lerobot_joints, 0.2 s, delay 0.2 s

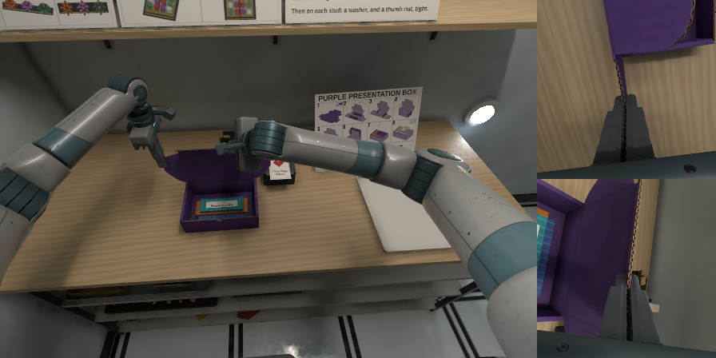R joints 63 20 -77 102 29 -63 -15, 713 74 1053, 64 42 -64, 71 0 71, 2. L joints 63 31 -57 69 62 -97 -60, 734 295 983, 1 0 -100, -100 -1 -1, 2. Torso joints 854. Base. Camera 135 -5 1576, 65 -5 -76, -7 -100 0
{"right_j1.pos": 63.3, "right_j2.pos": 20.2, "right_j3.pos": -77.5, "right_j4.pos": 102.5, "right_j5.pos": 28.5, "right_j6.pos": -62.8, "right_j7.pos": -15.4, "right_grip.pos": 2, "left_j1.pos": 63.4, "left_j2.pos": 30.8, "left_j3.pos": -57.0, "left_j4.pos": 68.9, "left_j5.pos": 61.7, "left_j6.pos": -97.0, "left_j7.pos": -60.1, "left_grip.pos": 2, "t1.pos": 854.4, "forward.pos": 0.0, "left.pos": 0.0, "turn_left.pos": 0.0}

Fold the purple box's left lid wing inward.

{"right_j1.pos": 50.3, "right_j2.pos": 20.9, "right_j3.pos": -79.6, "right_j4.pos": 105.0, "right_j5.pos": -14.2, "right_j6.pos": -56.4, "right_j7.pos": -8.8, "right_grip.pos": 0, "left_j1.pos": 63.6, "left_j2.pos": 30.6, "left_j3.pos": -57.0, "left_j4.pos": 68.4, "left_j5.pos": 61.9, "left_j6.pos": -97.4, "left_j7.pos": -60.5, "left_grip.pos": 0, "t1.pos": 854.4, "forward.pos": -0.1, "left.pos": 0.0, "turn_left.pos": 0.0}
